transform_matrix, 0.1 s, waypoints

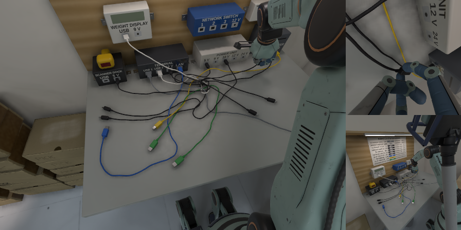R 518 -303 915, 22 -37 -90, 47 -77 43, 18, tips 0 29 102, 12 0 144, -11 0 144. Base. Head -15 56. Camera 55 192 1371, 54 -14 -83, -26 -97 0
matrix: 0.855 0.470 0.219 0.518 0.518 -0.770 -0.372 -0.303 -0.006 0.431 -0.902 0.915; gripper: 0.018; thumb: 0.000 0.029 0.102; index: 0.012 0.000 0.144; middle: -0.011 0.000 0.144
base: 0.000 0.000 0.000
head: -0.259 0.976

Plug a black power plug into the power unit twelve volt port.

matrix: 0.704 0.644 0.298 0.527 0.710 -0.645 -0.283 -0.296 0.010 0.411 -0.912 0.918; gripper: 0.015; index: -0.008 -0.002 0.134; middle: 0.010 -0.002 0.132
base: -0.001 0.000 0.000
head: -0.256 0.974
